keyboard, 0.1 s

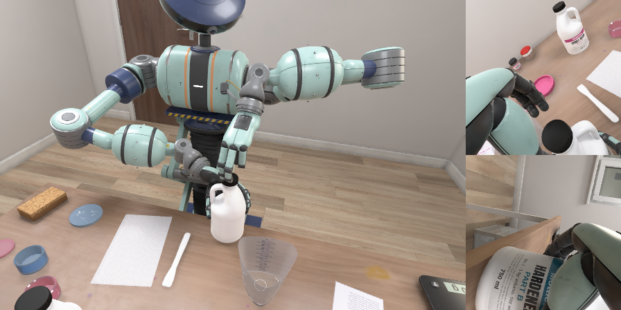R 11 524 537, 20 50 -84, 97 0 23, 84, tips 15 -4 124, 21 94 125, 5 96 125, -13 95 122. L 15 368 528, -2 100 -1, 32 1 95, 60, tips 15 -9 124, 24 -85 126, 6 -85 125, -10 -40 66. Camera 1348, 3 53 85, 100 -5 0

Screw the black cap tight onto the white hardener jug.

R> x15 L> q11
